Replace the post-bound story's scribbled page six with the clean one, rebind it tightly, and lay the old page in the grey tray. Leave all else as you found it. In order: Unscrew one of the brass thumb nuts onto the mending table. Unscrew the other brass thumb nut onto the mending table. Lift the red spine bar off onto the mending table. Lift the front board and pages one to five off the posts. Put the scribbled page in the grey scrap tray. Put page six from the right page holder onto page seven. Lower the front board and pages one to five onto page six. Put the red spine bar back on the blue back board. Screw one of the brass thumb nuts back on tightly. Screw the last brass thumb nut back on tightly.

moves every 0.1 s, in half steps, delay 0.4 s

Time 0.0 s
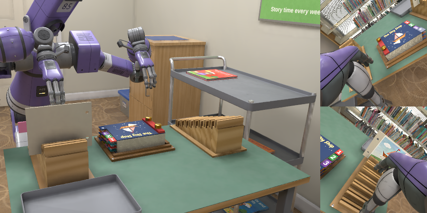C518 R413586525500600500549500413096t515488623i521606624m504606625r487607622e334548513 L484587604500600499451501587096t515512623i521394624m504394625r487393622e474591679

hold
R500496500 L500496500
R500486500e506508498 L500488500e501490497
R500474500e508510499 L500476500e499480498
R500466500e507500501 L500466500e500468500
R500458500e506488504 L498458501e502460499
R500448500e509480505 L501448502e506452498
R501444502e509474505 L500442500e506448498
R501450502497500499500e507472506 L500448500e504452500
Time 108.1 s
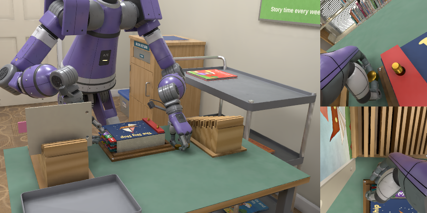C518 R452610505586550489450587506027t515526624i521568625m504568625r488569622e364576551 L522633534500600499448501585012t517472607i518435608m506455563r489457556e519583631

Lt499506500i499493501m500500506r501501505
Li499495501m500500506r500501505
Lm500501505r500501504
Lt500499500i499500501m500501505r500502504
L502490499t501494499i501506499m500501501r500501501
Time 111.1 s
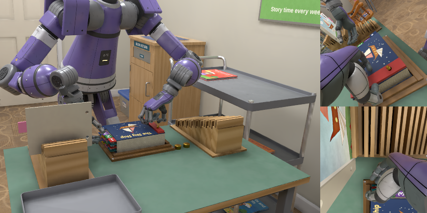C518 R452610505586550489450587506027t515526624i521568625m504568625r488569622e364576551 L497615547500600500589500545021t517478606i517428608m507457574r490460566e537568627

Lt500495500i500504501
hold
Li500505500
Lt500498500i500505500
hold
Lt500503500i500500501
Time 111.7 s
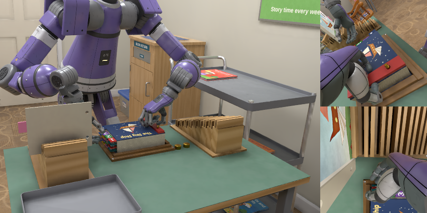C518 R452610505586550489450587506027t515526624i521568625m504568625r488569622e364576551 L497617547500600499589500545017t517476606i517431607m507457574r490460566e536568627

Lt500500499i500501499m500500499r500500499
Lt500497499i500503499m500500497r500500497
Lt501494498i501506498
Lm500500497r500500497
Lt501495498i501506498m500500497r500500497
Lm500500497
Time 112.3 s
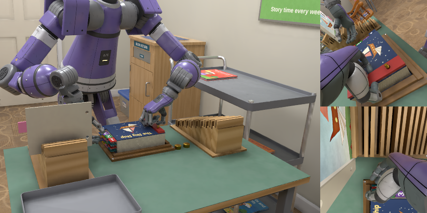C518 R452610505586550489450587506027t515526624i521568625m504568625r488569622e364576551 L497617547500600499589500545014t517475606i518435607m507457574r490460566e536568627

Lm500500497r500500497
Lt500495498m500500497r500499497
hold
L500496500m500500497r500499497
L500490500
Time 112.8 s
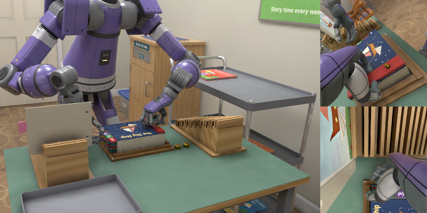C518 R452610505586550489450587506027t515526624i521568625m504568625r488569622e364576551 L497617547500600499589500545011t517472606i518435607m507456569r490460561e536568627

L500482500
L500478500i501507497m500499498r500499499
L500470500
L501464504
L520468522
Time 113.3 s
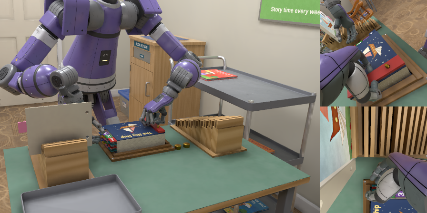C518 R452610505586550489450587506027t515526624i521568625m504568625r488569622e364576551 L497616547500600500589500545011t517472606i518435607m507456565r490458558e537568627

L541478548e529476551
L557490567
L562502574
L551532563
L537562543
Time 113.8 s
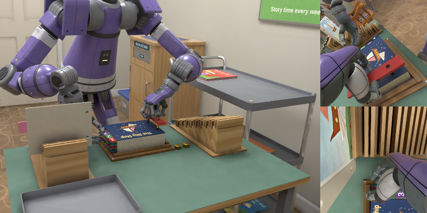C518 R452610505586550489451587506027t515526624i521568625m504568625r488569622e364576551 L499608549501600499589500545012t517472606i518435607m507455563r490457556e539565628

L521586526
L508596510
L501584502
L499558498
L500536500
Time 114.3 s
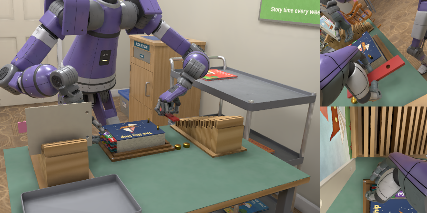C518 R452610505586550489450587506027t515526624i521568625m504568625r488569622e364576551 L512613565500600499589500545012t517472606i518435607m507455563r490457556e544562646

L500520500
L500510500500500500500
hold
hold
Lt500497499i501504499
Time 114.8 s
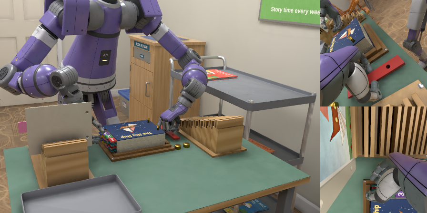C518 R452610505586550489450587506027t515526624i521568625m504568625r488569622e364576551 L513632566500600500589500545012t517472606i518435607m507455563r490457556e539568646

Lt500499500i500501500
Lt500501500i500499500
L500500500t500502500i500498500
Lt500503500i500498500
Lt500504500i500497500
Lt499505500i499497500
Lt499505500i499497500
Lt499506501
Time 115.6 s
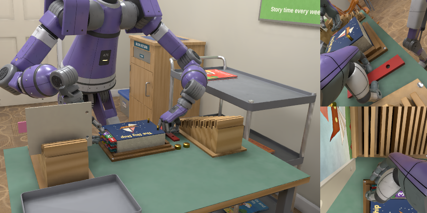C518 R452610505586550489450587506027t515526624i521568625m504568625r488569622e364576551 L513633566500600500589500545013t517473607i518434607m507455563r490457556e538568645

Lt499506501
L503498501t499507501
L503490501
L503480501t499506501i499497500
L502468499t500501500i500499500m500500502r500501501
L501452497t501497500m500501506r500501505
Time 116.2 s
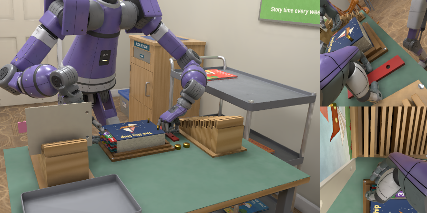C518 R452610505586550489450587506027t515526624i521568625m504568625r488569622e364576551 L513633566500600500589500545016t517475606i517432607m507455563r490457556e538568645

L502432495r500502506
L504416494m500500506r500502506
L502410495t500498500m500500506r500501505e525466497
L502410495t500499500e526464494
L502412495
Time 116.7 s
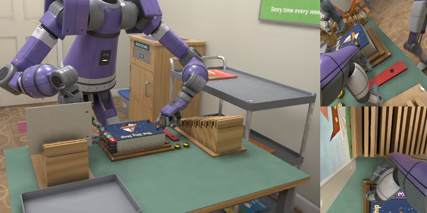C518 R452610505586550489450587506027t515526624i521568625m504568625r488569622e364576551 L513624566500600500589500545021t517479607i517429607m507456567r490459559e540566646

L502416495r500500501
L502432495
L501452497
L499480498
hold
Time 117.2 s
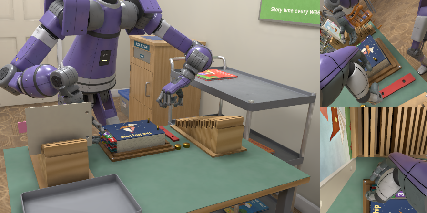C518 R452610505586550489450587506027t515526624i521568625m504568625r488569622e364576551 L514603565501600499589500545019t517477607i517429607m507456574r490460565e546558646

hold
hold
Lt500501503i500498505m499500503r500500501
Lt501508512i499489514m499498518r500501510
Lt501521517i501475517m498479540r499493535
Lt501530513i503473511m498456545r498467552
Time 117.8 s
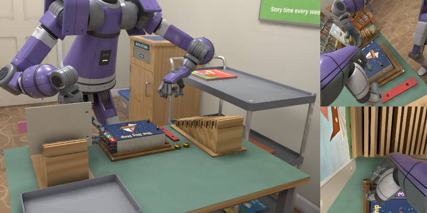C518 R452610505586550489450587506027t515526624i521568625m504568625r488569622e364576551 L514592564500600500589500545019t517477607i517429607m507456574r490460566e548554644

Lt500527505i505479503m499446532r498440544
Lt498515499m500462513r499445521
Lt497506498i502496499m500476501r500468504
Lt498502499m500489499r500484498
hold
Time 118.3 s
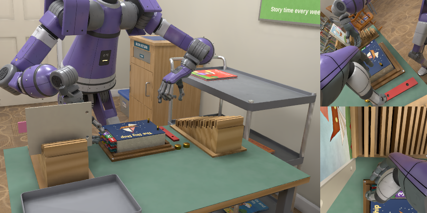C518 R452610505586550489450587506027t515526624i521568625m504568625r488569622e364576551 L514592564500600500589500545060t518496624i517405625m504439613r489454601e548554644

hold
hold
hold
hold
hold
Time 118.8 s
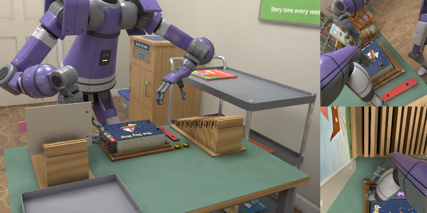C518 R452610505586550489450587506027t515526624i521568625m504568625r488569622e364576551 L514592564500600500589500545096t515512623i521398625m504394625r488394622e548554644

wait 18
R504510500 L502498499500490504500t500489502i500502500m500505500r500504500
R511518500 L505496496499480509500t500483502i500508500m500510500r500510500
R514526498 L505494496499474513500t500483501i500508499m500512500r500511500
R517528500 L505494496500470515500t500488500i500506499m500512500r500511500
R515526500 L507494495500466515500t500488500i500507499m500512500r500511500
R514518503 L504496494500466515500t500486500i500512500m500512500r500511500
R510508504 L504494494500466515500t500491500i500511500m500512500r500511500
R509504505 L505494496500466515500i500512500m500512500r500512500
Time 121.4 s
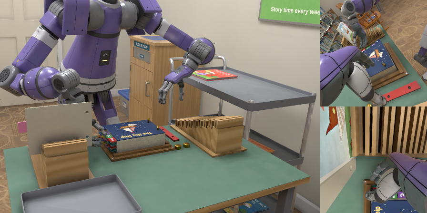C518 R454613505586550489451587506027t515526624i521568625m504568625r488569622e366578552 L515591563494600499583505555078t515497625i521407626m504403625r488402622e548554647

R509500505 L505494496499466513500t500498500i500507500m500507500r500511500
R508500503 L505496496499466513500i500505500m500505500r500505500
R508498503 L504494494500466515500t500498500i500504500m500503500r500504500
R505498502e512510508 L505496496500466515500t500501500i500501500m500501500
R505496502e516514513 L505496496500466515500t500490498i500507499m500503499
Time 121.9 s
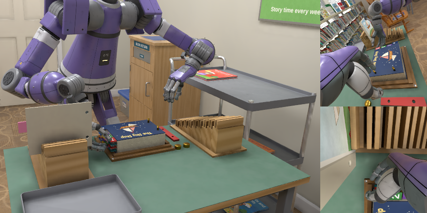C518 R458617506586550489450587506027t515526624i521568625m504568625r488569622e369580552 L516590562481598495560516578046t515482624i521420625m504422625r488419622e547555655

R503496503e513512512 L505494496498466516500t500498500i500501500m500501500
R503494503e509506507 L505494496498468516500t500492499i500505499m500503500
R503492503 L505496496500468515500t500503501i500498501m500500501
R505490502 L505494496500466515500i500498500m500499500
R508486503 L503496497500464515500
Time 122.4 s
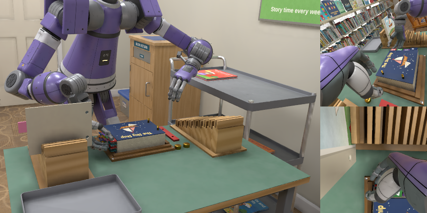C518 R460616507586550489450587506027t515526624i521568625m504568625r488569622e372582554 L517588560470594487530522593038t515480624i521427625m504427625r488427622e545554662

R513480506r500497499e520512503 L503496497500466515500
R519478510r500496499e530520511 L505496496500466515500
R523482519501494491500r499494499e519516516 L505496496500466515500
R525488529500486483500r499491499e501506519 L503494497500466515500
R530490537502480478500r499488499 L504496499500466515500
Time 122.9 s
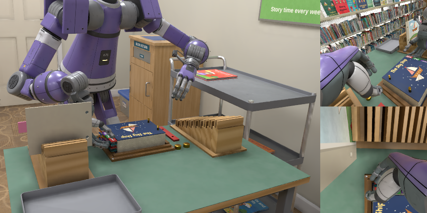C518 R460614507586550489450587506027t515526624i521568625m504568625r488572622e373583554 L517586559462589475496525597035t515478624i521428625m504428625r488427622e543554668

R536490546503478475500r498487499 L506496498500466515500
R538496558505474474500r497485499 L506496498500466515500
R541500565507472475500m499503501r495484499 L506496500500466515500
R547502574512472476500r494483500 L507496501498466516500
R506500504501502502500m498506502r495483500 L507502506499508498500 B500500500
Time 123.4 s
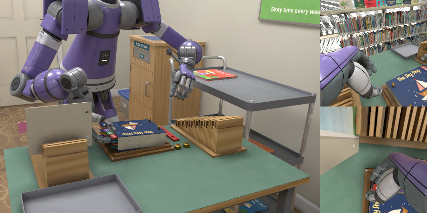C518 R462610510590544496456590500027t515526624i521568625m505567625r491576621e374585557 L518585557460584463463522590036t515479625i521428625m504427625r488427622e539559672

Rm498508503r495483500 L507506508500524489500
Rm498508503r497485498
R514500514m499509504r499485497
Ri499494499m499505502r499496499 L498498501
Ri498491499m500503501
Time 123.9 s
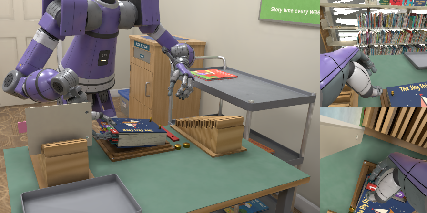C518 R460608513592538512463592490025t515526624i521568625m504563623r490571622e369582556 L517584555460580455444518581036t515479625i521428625m504427625r488427622e534565671

R505500502m501500500r499502499
Rt500498500i500501500m501499499r499505500
R497502497504504500500t500497500i500504500m501499499r500507500
R497504497508510503500r500508500
R497506497507512506500i500502500m500499499r501508500
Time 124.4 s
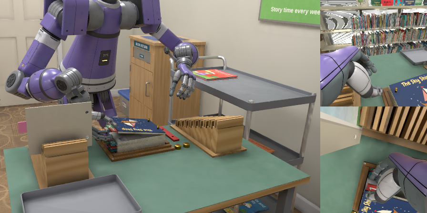C518 R462608514592538509462592492031t515526624i521570626m503572627r486557621e370583557 L518584556460581456449520583036t515479625i521428625m504427625r488427622e535563672

R496506500503512507500r501507500
R494508500501512508500
R493508499501514508500r502502500
R493510499501512508500r502500500
R493512499501512508500r502499500
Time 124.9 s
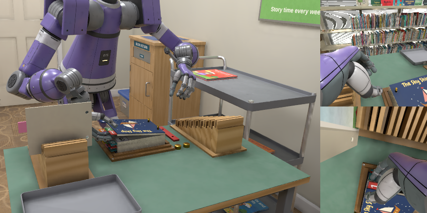C518 R461609513592539505461592498033t515523624i521570625m504571626r485569621e371583558 L518584556460581456449520583036t515479625i521428625m504427625r488427622e535563672

R493512499500510506500
R490510497500510506500r501497500
R490508497500508504500
R492506497501506502500r500497500
R491504495
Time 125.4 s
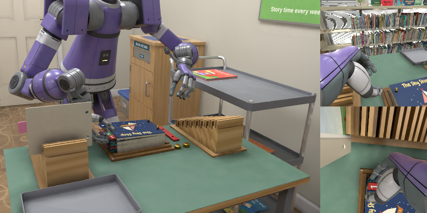C518 R460612512589546495454589504033t515523624i521571625m504570625r488574621e372584559 L518584556460581456449520583036t515479625i521428625m504427625r488427622e535563672

R491504493
R492506486501500502500
R495508478r499500500
R500506474
R503504475r500501500
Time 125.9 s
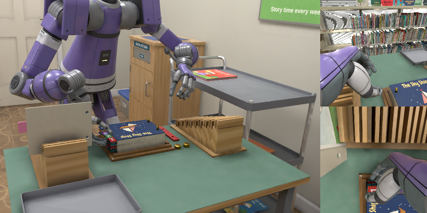C518 R457614511587549489452587507033t515523624i521571625m504570625r488571621e372585561 L518584556460581456449520583036t515479625i521428625m504427625r488427622e535563672

R502502484
hold
hold
hold
R501502502t500502500i500499500r500497500
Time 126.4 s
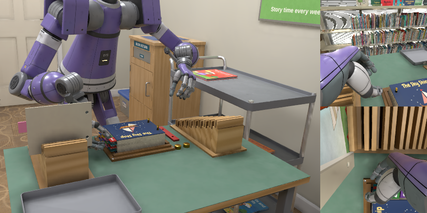C518 R456615506586549489451587507033t515523624i521571625m504570625r487571621e373584558 L518584556460581456449520583036t515479625i521428625m504427625r488427622e535563672

R503506503498498501500t501511498i500494499m500497500
R506508504t500502500i500499500m500499500
R506506504t501512497i500494499m500496499
R508504503498500501500t499496501i500501501m500499500
R509502505
R509500505m500501501
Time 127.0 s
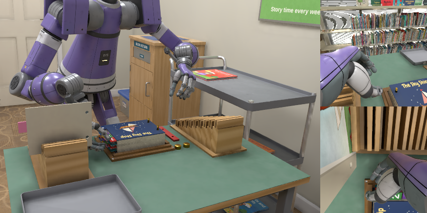C518 R457616506586550490451587506025t516528624i521567625m504569625r488569621e373584557 L518584556460581456449520583036t515479625i521428625m504427625r488427622e535563672

R508498503i500501500
R505498502
R503496503
R503494503
R504492500
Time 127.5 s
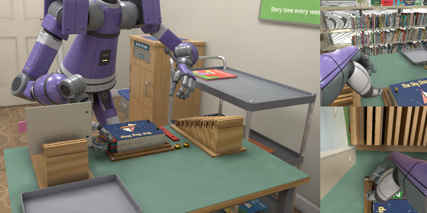C518 R459617507586550489451587505027t515526624i521568626m504568625r488569621e375585558 L518584556460581456449520583036t515479625i521428625m504427625r488427622e535563672

R505492502
R505490502
R506490504
R508490503r499497500
R509490505
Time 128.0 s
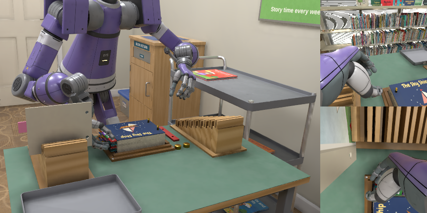C518 R460616507586550489450587505028t515525625i521568626m504568626r488570622e375585557 L518584556460581456449520583036t515479625i521428625m504427625r488427622e535563672

R510488504502500499500r499495499
R513490506r499494499
R514490507r499492499
R517490510
R520492511500500496500r499490499
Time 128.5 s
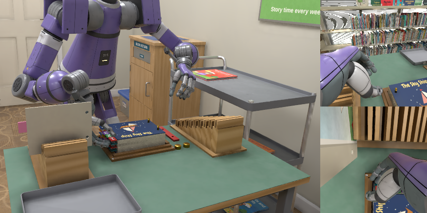C518 R461613508586550489450586505028t515525625i521568626m504568626r488573622e376586557 L518584556460581456449520584036t515479625i521428625m504427625r488427622e535563672

R501502502500500500500r499489498
R500506500502502499500r499488498
Rr499489498
hold
hold
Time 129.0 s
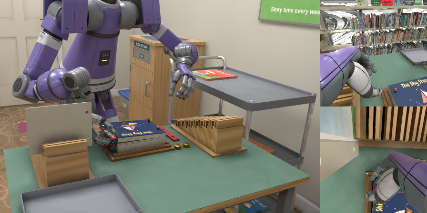C518 R461611508585551489449586504028t515525625i521568626m504568626r488574622e377586555 L518584556460581456449520584036t515479625i521428625m504427625r488427622e535563672

hold
R509502505503502497500r500495499
R506506504r500496499
R504508505
R503510503501500497500r500497500
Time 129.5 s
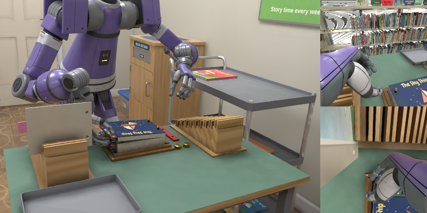C518 R460612507585552489449586505028t515525625i521568626m504568626r487567621e377585555 L518584556460581456449520583036t515479625i521428625m504427625r488427622e535563672

R503512503
R503512503r500498500
R505512502
R506510504
R506510504r500498500
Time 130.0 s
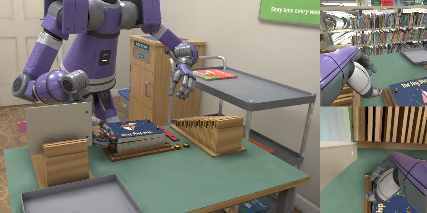C518 R460614507586551490450586505028t515525625i521568626m504568626r487567621e376585556 L518584556460581456449520583036t515479625i521428625m504427625r488427622e535563672

R506510504r500499500
R509508505r500501501
R509504507r499503501
R509502507r499504502
R507500508501502497500r499503501
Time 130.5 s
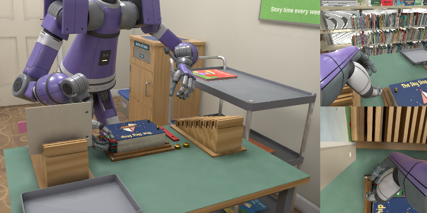C518 R460616507586551490450586505028t515525625i521568626m504568626r488565621e376586558 L518584556460581456449520583036t515479625i521428625m504427625r488427622e535563672

R506498510500502496500r499503502
R506496510500500494500r498503502
R506496509499500492500
R504494505500500489500r499503501
R505492502500502489500r499502500
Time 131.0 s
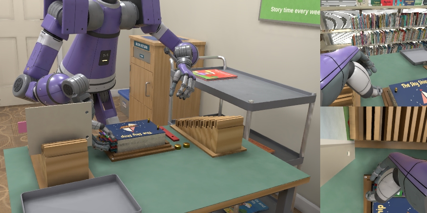C518 R460617508586550489450587506028t515525625i521568626m504568626r488567621e376586558 L518584556460581456449520584036t515479625i521428625m504427625r488427622e535563672

R507492501499502487500
R505492502498500490500r500500499
R505490502499498492500m500499499r501499499
R506488500500498494500m500498499r501498499
R506488500500500494500r501497499
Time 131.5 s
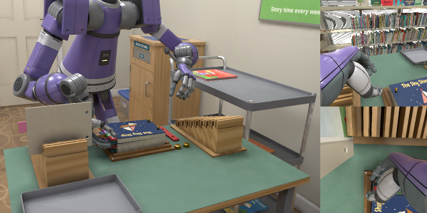C518 R462615509590543489457590505029t515525625i521568626m504569626r486571623e375586561 L518584556460581456449520583036t515479625i521428625m504427625r488427622e535563672

R507490501500500494500
R508492503500498496500r500497499
R508494503499496498500m501498500r500497500
R508492503499496498500r500497500
R508492503r500497500
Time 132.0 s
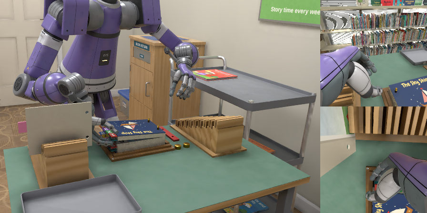C518 R463612510592537490463593504029t515525625i521568626m504569625r487571622e374586563 L518584556460581456449520583036t515479625i521428625m504427625r488427622e535563672

R510494504501498497500m500498499
R511496506501496497500
R510498504499494498500
R510496504499496498500m499500500
R510496504501496497500
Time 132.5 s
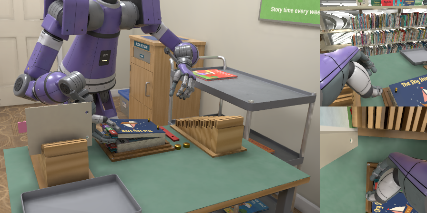C518 R465610511593535492465594503028t515525625i521568626m505568625r487569622e375587562 L518584556460581456449520583036t515479625i521428625m504427625r488427622e535563672

R507496508501494497500
R504498509499494498500
R502498510499494498500
R502498510501492497500
R503500512501492497500
